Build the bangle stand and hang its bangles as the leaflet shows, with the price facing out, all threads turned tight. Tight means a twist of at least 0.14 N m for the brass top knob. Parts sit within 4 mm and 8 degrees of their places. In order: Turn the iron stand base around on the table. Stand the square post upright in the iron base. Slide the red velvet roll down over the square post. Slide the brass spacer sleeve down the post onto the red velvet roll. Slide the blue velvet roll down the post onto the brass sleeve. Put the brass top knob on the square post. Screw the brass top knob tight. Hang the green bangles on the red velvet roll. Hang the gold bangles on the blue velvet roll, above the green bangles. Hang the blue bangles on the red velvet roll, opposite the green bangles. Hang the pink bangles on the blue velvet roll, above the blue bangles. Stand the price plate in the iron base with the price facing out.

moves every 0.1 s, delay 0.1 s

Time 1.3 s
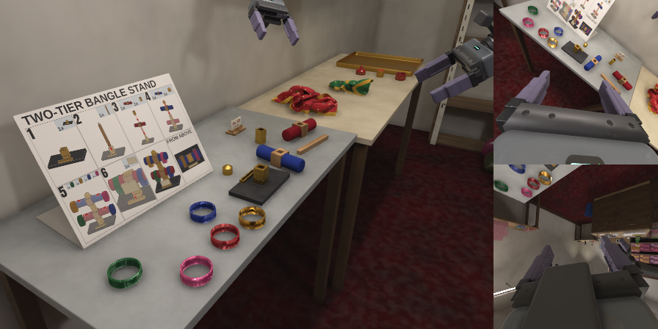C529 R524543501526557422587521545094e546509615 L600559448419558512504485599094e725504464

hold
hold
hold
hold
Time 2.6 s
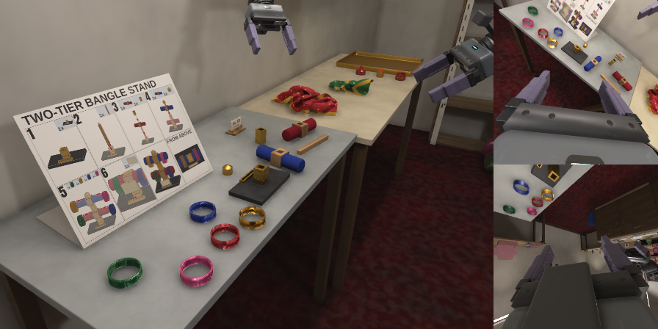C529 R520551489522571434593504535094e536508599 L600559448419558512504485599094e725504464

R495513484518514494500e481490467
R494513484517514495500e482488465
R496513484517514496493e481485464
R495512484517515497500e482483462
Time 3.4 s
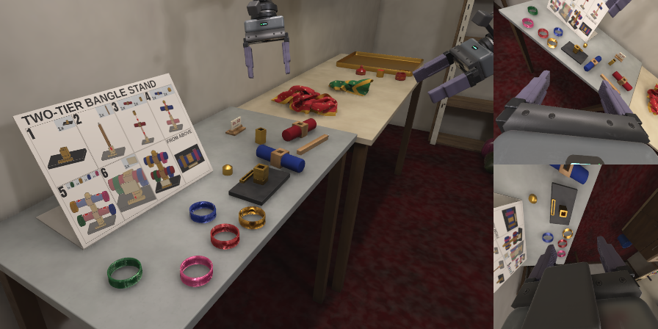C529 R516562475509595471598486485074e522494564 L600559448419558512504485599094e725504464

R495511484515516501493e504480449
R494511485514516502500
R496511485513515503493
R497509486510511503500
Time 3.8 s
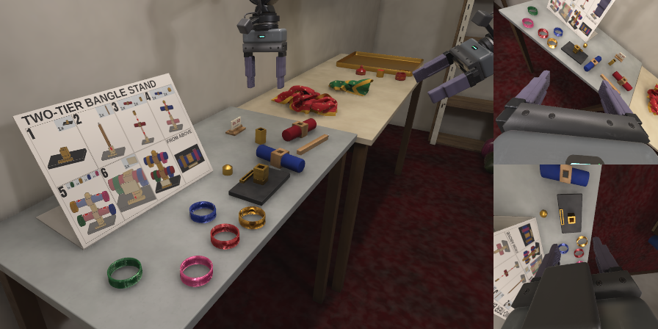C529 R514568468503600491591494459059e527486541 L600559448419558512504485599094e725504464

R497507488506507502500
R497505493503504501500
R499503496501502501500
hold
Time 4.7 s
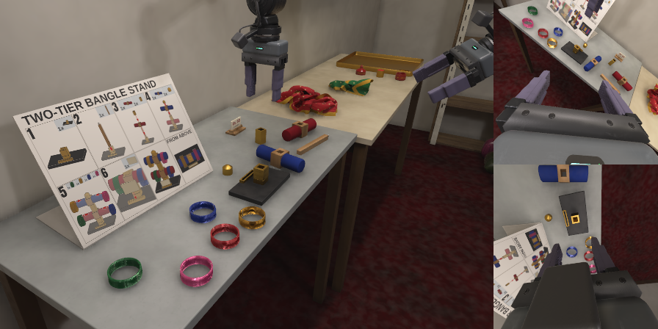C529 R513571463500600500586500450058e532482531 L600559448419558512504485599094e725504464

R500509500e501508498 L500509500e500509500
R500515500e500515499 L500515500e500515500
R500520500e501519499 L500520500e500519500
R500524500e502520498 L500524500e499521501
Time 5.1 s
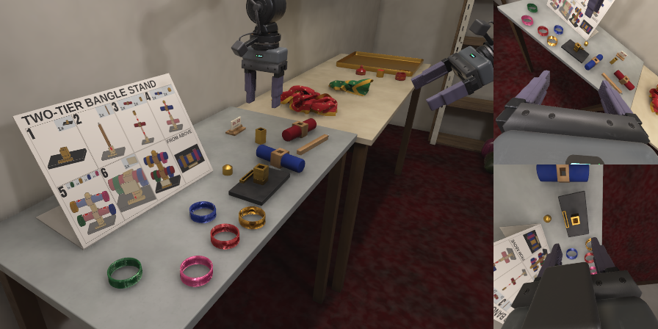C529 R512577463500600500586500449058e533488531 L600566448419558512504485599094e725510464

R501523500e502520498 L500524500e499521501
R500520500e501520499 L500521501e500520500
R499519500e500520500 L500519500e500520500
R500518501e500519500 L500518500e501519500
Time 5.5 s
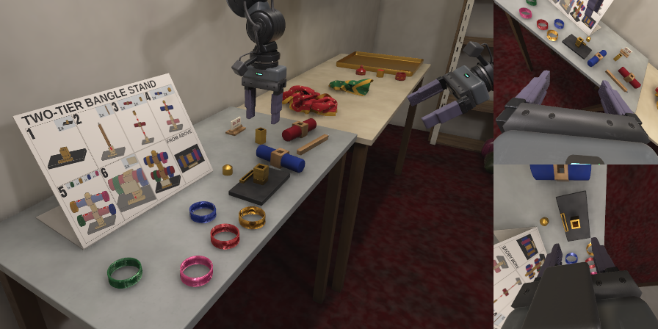C529 R512587463500600500586500450058e533497531 L600576448419558512504485599094e725519465

R500517501e500518500 L500517500e501518499
R500518500e501518499 L500518500e500518500
R500518500500500500500e501518499 L500518500e500518500
R500517500e500518499 L500517500e501518500
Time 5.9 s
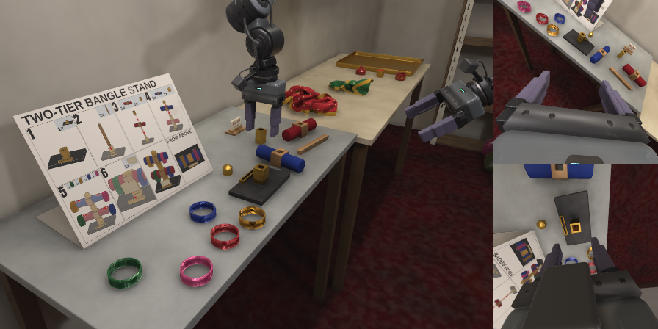C529 R513595463500600500586500450058e533505531 L600584448419558512504485599094e725527465

R500518500e500519500 L500517500e501519499
R500519500e500519500 L500519500e500520500
R500520500e500519499 L500520500e500520500
R500520500e500520499 L500520500e500520500
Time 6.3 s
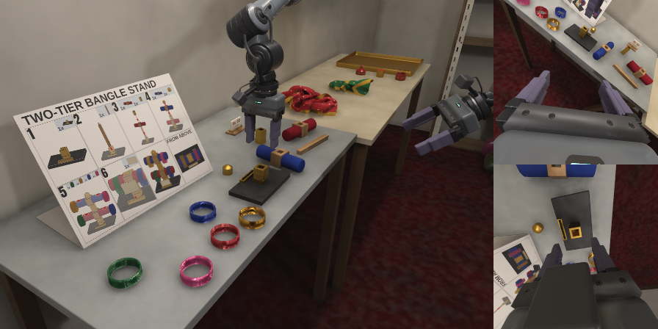C529 R512604463500600500586500449058e533513530 L600592448419558512504485599094e725536465

R500519500e500520500 L500519500e500520500
R500517500e499519501 L500517500e501519499
R500513500e498518501 L500513500e502517498
R500507500e499511501 L500507500e501511498
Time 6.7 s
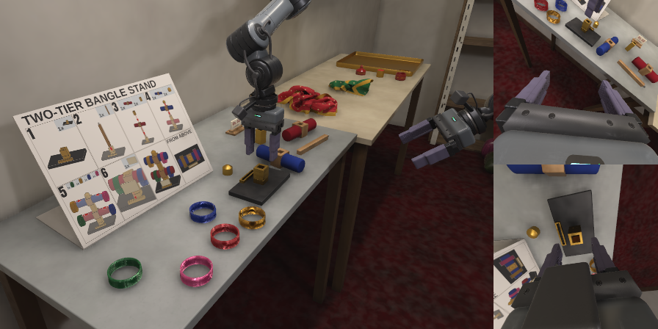C529 R513611463500600500586500450058e532522531 L600600448419558512504485599094e725544464

hold
hold
hold
hold
hold
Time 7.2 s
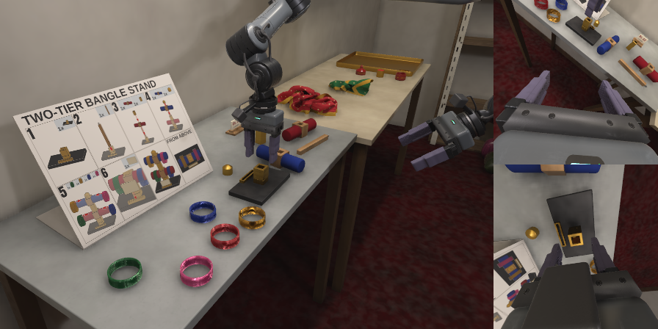C529 R513612463500600500586500449058e532523531 L600600448419558512504485599094e725545464

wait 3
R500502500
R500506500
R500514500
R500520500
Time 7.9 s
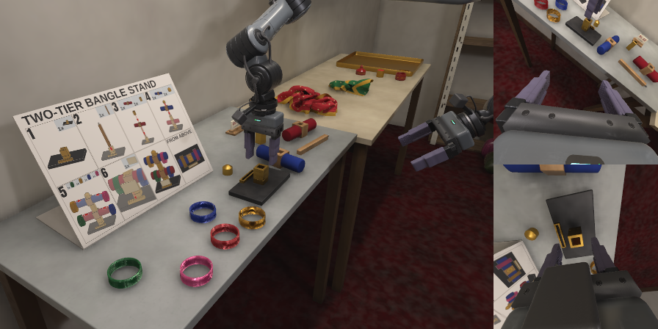C529 R512615463500600500586500450058e534523530 L599600448419558512504485599094e725545464

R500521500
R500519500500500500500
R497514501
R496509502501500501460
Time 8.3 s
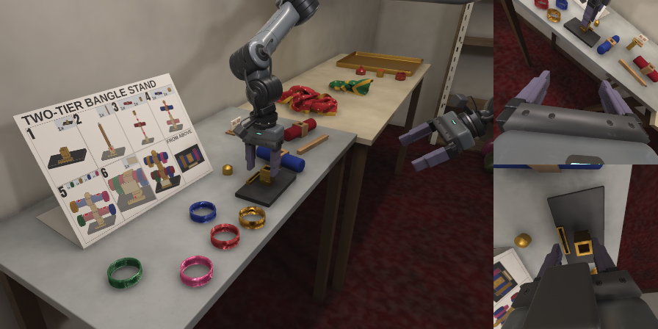C529 R514623462501600499587498450061e538524526 L600600448419558512504485599094e725545464

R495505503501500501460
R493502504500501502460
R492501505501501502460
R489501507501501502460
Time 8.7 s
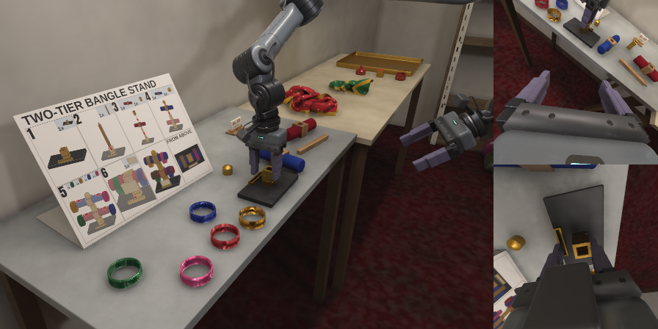C529 R517623460502600499587497450040e540523524 L601600448420558512504485599094e725545464

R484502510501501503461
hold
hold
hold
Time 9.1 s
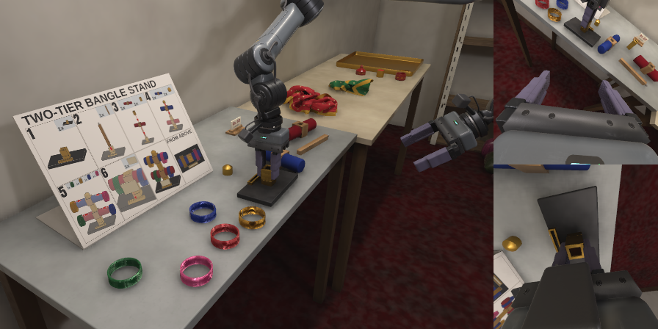C529 R514623462501600499586498449030e539524525 L600600448420558512504485599094e725545464

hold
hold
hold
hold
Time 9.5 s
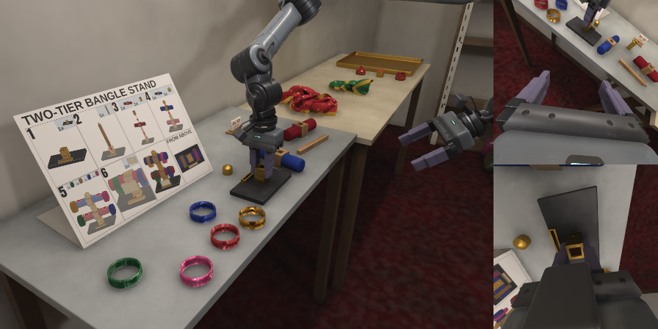C529 R513623463500600500586500449030e539524525 L600600448419558512504485599094e725545464

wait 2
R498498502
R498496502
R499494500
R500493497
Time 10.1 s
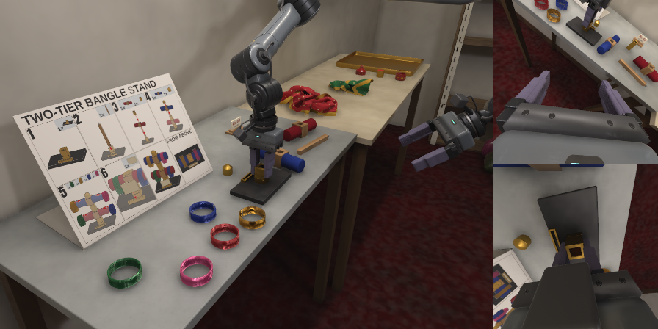C529 R513623463500600500586500449030e538524526 L600600448419558512504485599094e725545464

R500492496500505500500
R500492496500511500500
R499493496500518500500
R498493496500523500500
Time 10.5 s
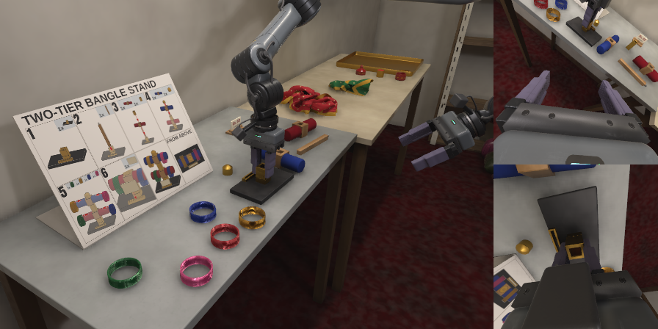C529 R514623463500600500576500435030e539524526 L600600448419558512504485599094e725545464

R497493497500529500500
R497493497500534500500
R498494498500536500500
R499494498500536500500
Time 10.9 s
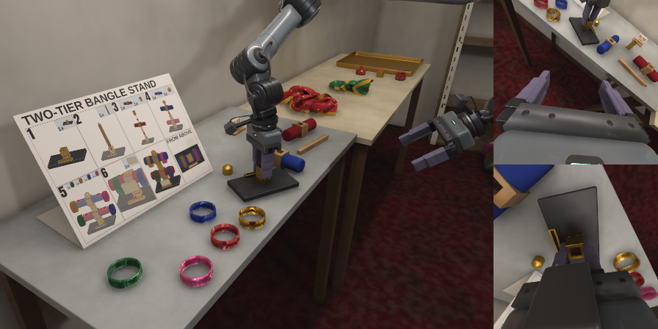C529 R514623463500600500535500406030e539525527 L600600448419558512504485599094e725545464

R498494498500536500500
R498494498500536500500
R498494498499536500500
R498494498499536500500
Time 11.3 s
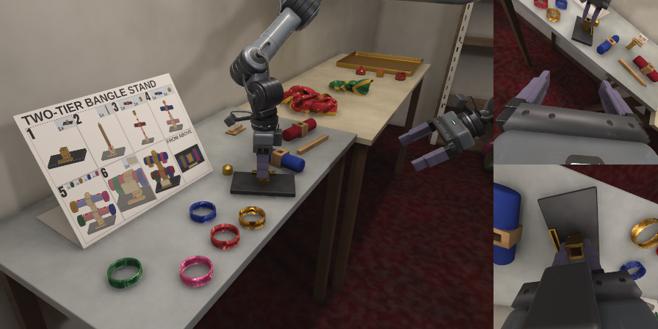C529 R514623463500600500478500402030e538528529 L600600448419558512504485599094e725545464

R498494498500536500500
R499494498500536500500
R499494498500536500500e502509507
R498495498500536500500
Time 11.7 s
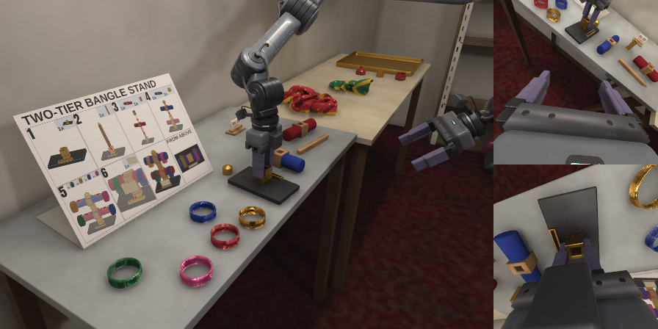C529 R514623462499600500428500430030e539532531 L600600448419558512504485599094e725545464

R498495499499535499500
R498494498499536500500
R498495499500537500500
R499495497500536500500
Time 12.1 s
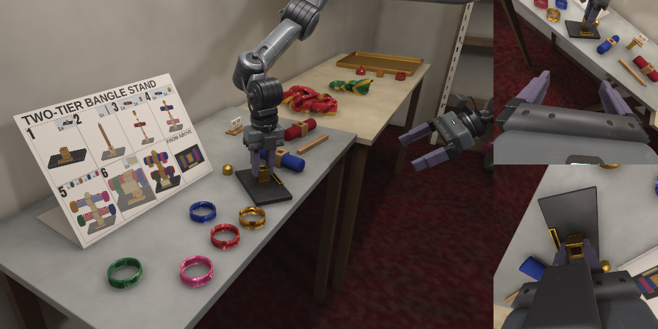C529 R513623463500600500401500487030e541535534 L600601449419558512504485599094e725545464

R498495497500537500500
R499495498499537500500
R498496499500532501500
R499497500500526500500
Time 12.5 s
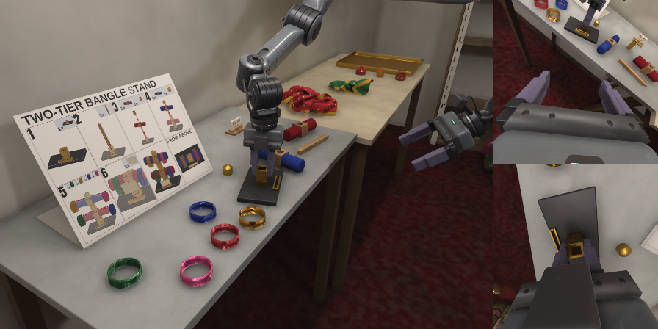C529 R513622462500600500405500532031e544539536 L600601448419558512504485599094e725545464

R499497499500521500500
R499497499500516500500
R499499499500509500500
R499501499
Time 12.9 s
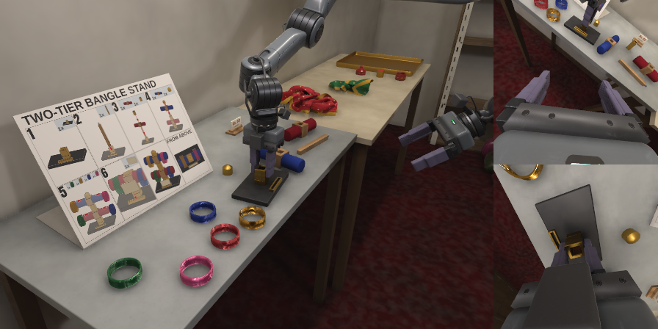C529 R513622462500600500414500551033e545541536 L600600448419558512504485599094e725545464

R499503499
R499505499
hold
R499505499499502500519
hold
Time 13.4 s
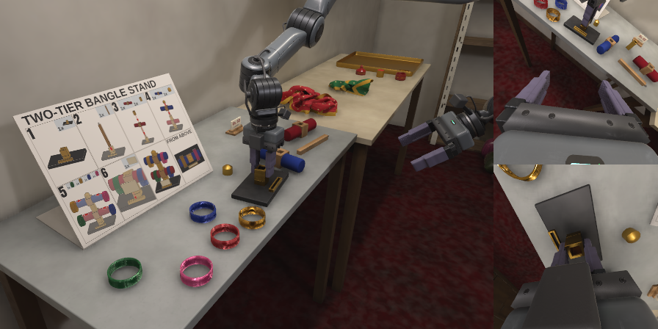C529 R513622462500600500414500551033e545541536 L600601449419558512504485599094e725545464

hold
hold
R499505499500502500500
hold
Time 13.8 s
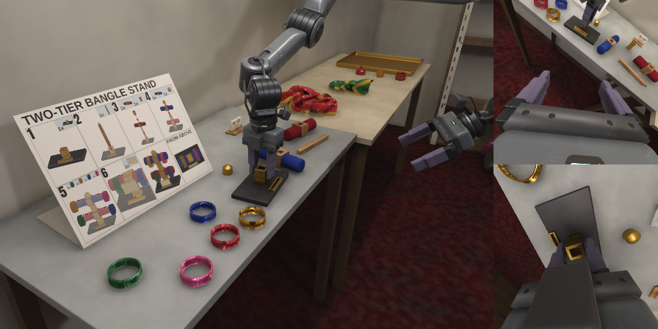C529 R513623462500600500415500553052e545541536 L599600448419558512504485599094e725545464

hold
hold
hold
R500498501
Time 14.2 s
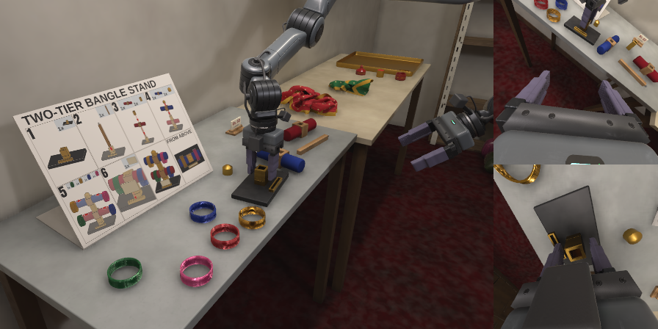C529 R513624462500600500415500553052e545541536 L600600448419558512504485599094e725545464

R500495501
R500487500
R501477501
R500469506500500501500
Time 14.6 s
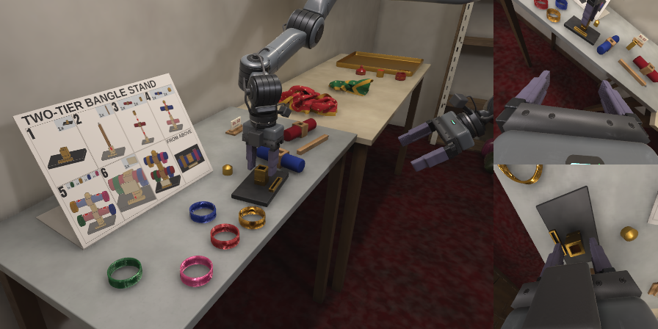C529 R513617462500600500415500553052e546542537 L600600448419558512504485599094e725545464

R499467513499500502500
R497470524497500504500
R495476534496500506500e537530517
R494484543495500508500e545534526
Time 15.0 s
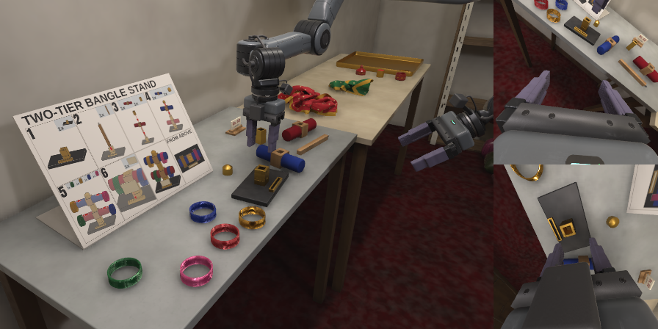C529 R512604472494600495415497553052e557552543 L599600448419558512504485599094e725545464

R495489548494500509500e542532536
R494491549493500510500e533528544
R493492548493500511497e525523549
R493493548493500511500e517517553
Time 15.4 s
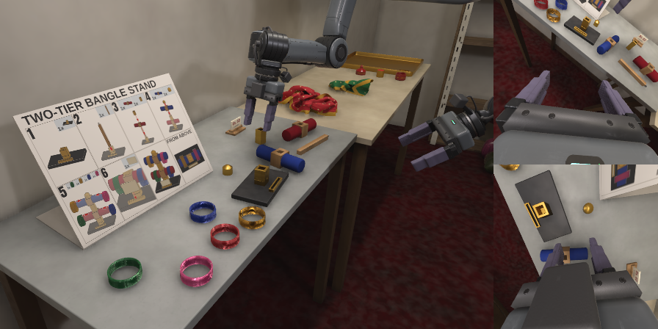C529 R509599493478596484416490554052e572564561 L600600448419558512504485599094e725545464

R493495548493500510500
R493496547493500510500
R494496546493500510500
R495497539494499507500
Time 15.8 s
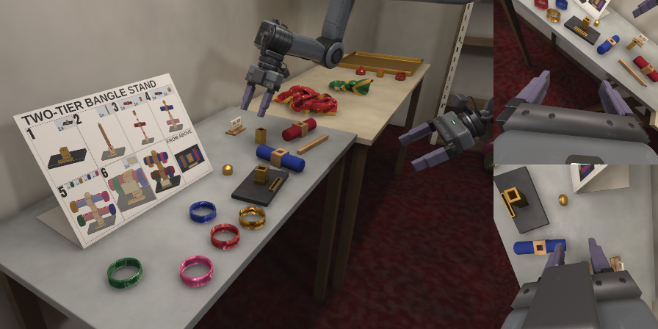C529 R506597514463589475419482556049e571566594 L600600448419558512504485599094e725545464

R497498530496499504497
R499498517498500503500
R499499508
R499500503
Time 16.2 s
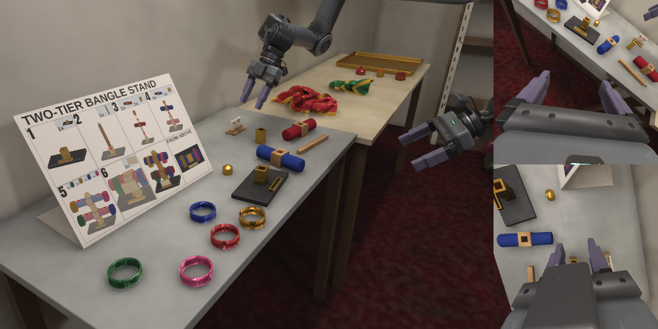C529 R505596524459587471419481556046e568561611 L600600448419558512504485599094e725545464

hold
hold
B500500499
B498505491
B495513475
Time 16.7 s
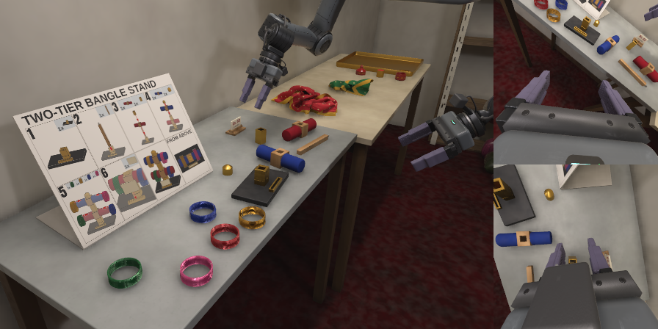C529 R505596524459587471420481556046e570561611 L599600448419558513505485599094e725545463

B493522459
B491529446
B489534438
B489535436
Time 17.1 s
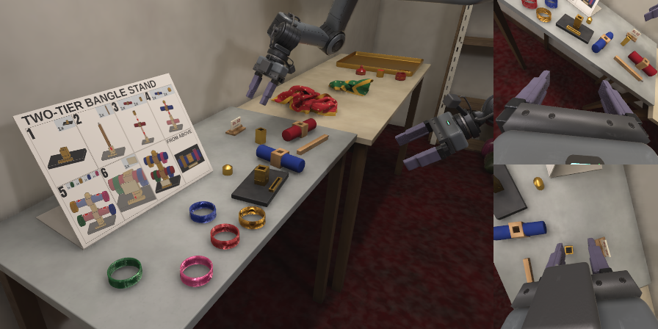C529 R513596538456587477428481567046e592561616 L596600450422558524518485597094e722545445

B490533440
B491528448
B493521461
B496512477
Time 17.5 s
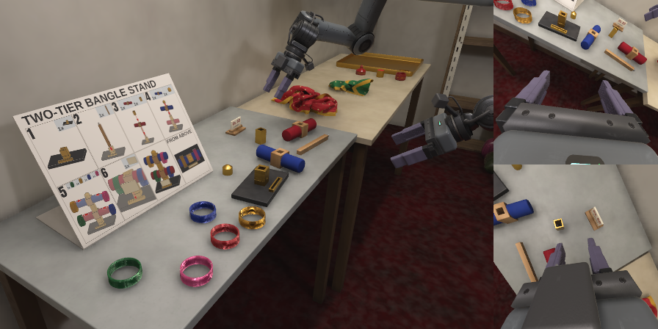C529 R527596554452587485441481578046e616561617 L592600453427558537535485592094e716545427

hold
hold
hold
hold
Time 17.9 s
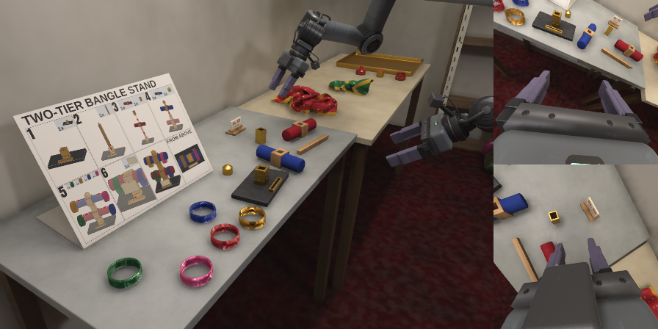C529 R528596556452587487443481580046e617561617 L591600453428558539537485592094e715545426

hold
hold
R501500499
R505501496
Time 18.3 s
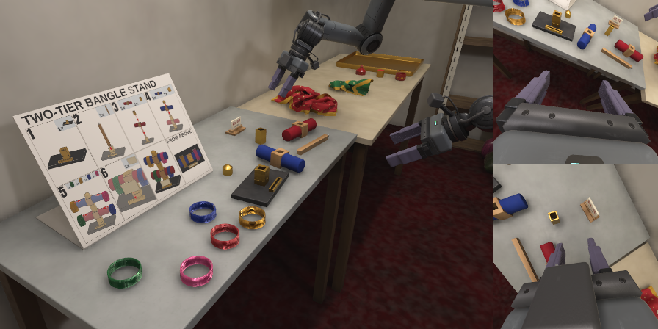C529 R528596556452587487443481580046e617561617 L592600453428558539537485592094e715545426

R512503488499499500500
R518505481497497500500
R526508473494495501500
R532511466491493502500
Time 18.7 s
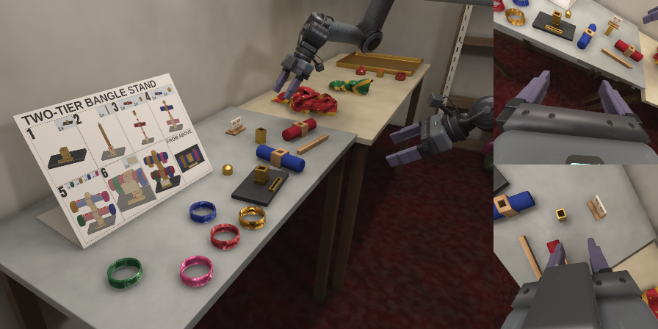C529 R536599547452586481440484578046e617557625 L592600453428558539537485592094e715545426

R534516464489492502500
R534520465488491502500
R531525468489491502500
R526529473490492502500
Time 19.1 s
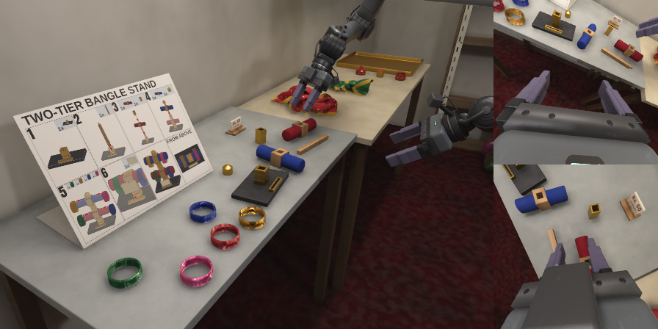C529 R549606534453580463431493573046e615551634 L592600453428558539537485592094e715545426

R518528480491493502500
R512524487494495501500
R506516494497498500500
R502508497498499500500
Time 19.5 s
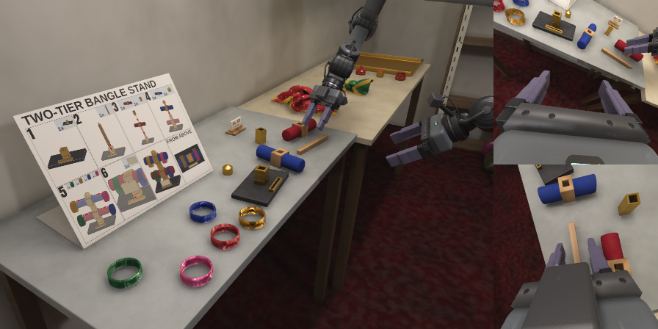C529 R557617526456575451426500567046e618553632 L592600453428558539537485592094e715545426

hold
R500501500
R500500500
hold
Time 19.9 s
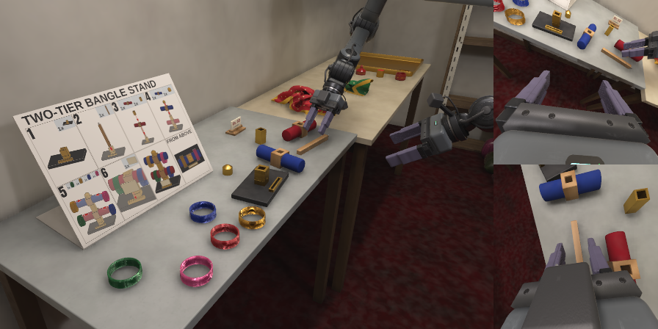C529 R557619526456574450425500566046e618553632 L592600453428558539537485592094e715545426

hold
R499502500
R499506499
R498513497
R497519496
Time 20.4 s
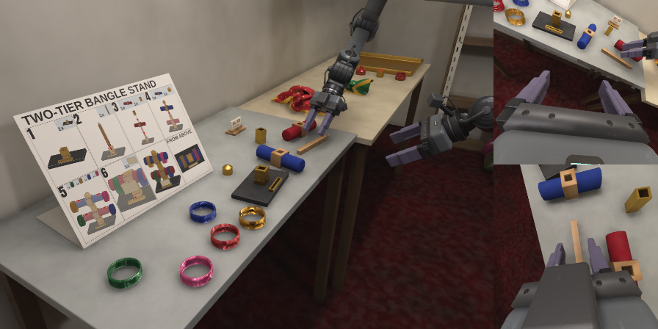C529 R556622525456574450425500566046e618554631 L592600453428558539537485592094e715545426

R498521497500500501500
R500520499
R500513500
R499506500
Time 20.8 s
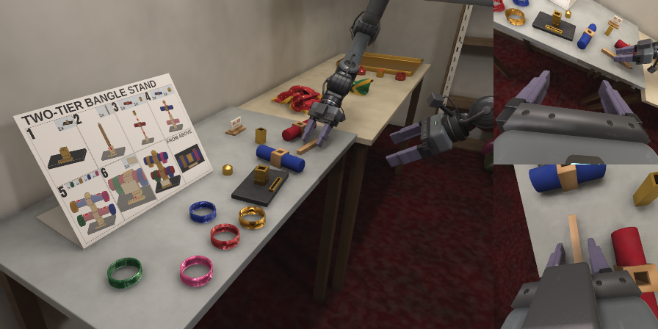C529 R556630524455574450425500566046e619556627 L592600453428558539537485592094e715545426

R499503500
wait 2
R500500500500500500460
R500500500500500500460
R500500500500500500460
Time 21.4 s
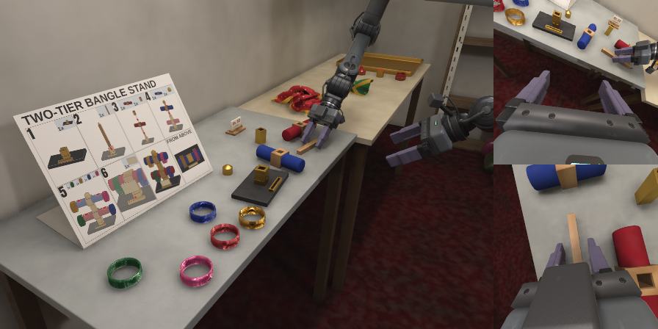C529 R556631524455574450425500566046e619557627 L592600453428558539537485592094e715545426

hold
R500500500500500500465
hold
hold
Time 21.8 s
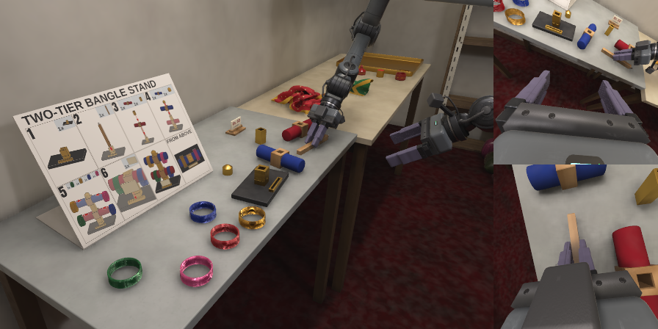C529 R556631524455574450425500566015e619557627 L592600453428558539537485592094e715545426

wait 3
R500498500
R500494500501499500500
R499486499502496502500
R498478498504493505500
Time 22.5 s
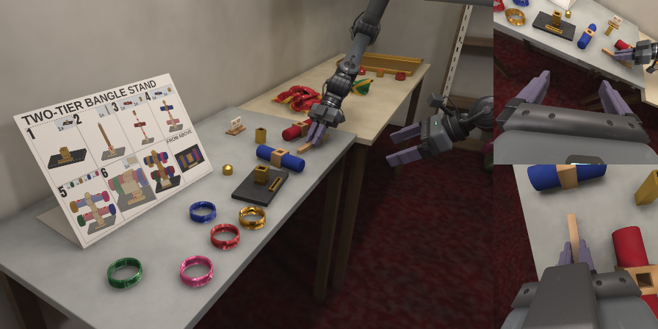C529 R556629524456574450424499565015e618556628 L592600453428558539537485592094e715545426

R498473497507487508500
R497470495509482511500
R495469492510478514500
R493471490511476516500
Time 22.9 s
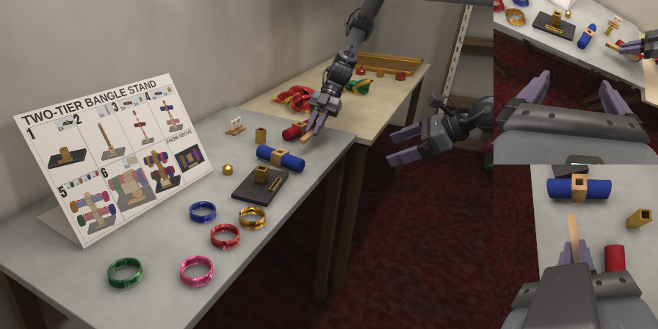C529 R554616523456574448413480545015e610552633 L592600453428558539537485592094e715545426

R492473488512475516500
R492475487512475516500
R490477485512475516500
R488479483511476516500
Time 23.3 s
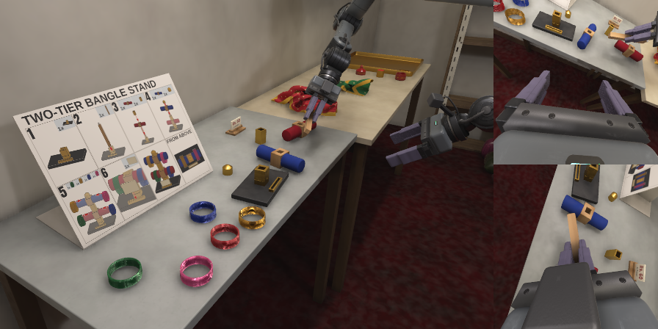C529 R551604517458573446412453504015e597548632 L592600453428558539537485592094e715545426

R487480481511476517500
R486482480511476517500
R485485479511476517500
R484486477511476517500
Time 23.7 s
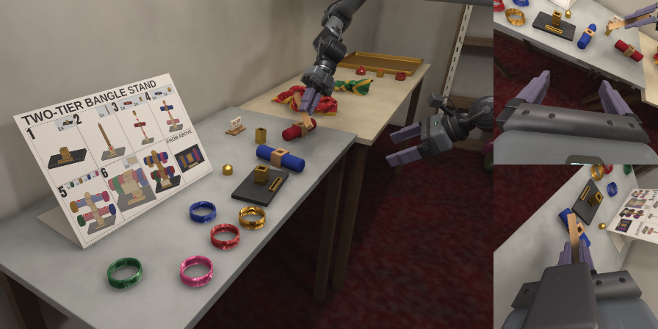C529 R545596509460572443433435464015e585546626 L592600453428558539537485592094e715545426

R485489477510476517500
R484491477510476518500
R483492476510476518500
R483494475510476518500
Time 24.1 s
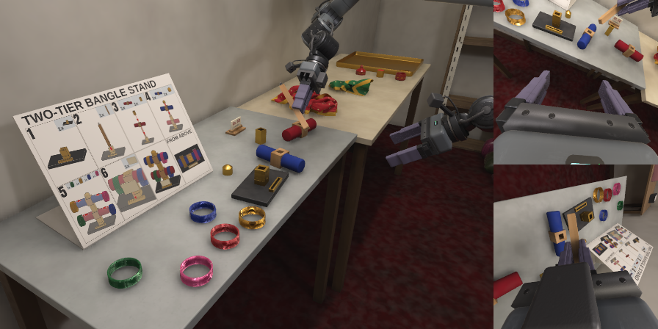C529 R538591498463571440472430435015e575544616 L592600453428558539537485592094e715545426

R483496475510476519500
R483498476510476519500
R483499476510477519500
R483500476509477519500
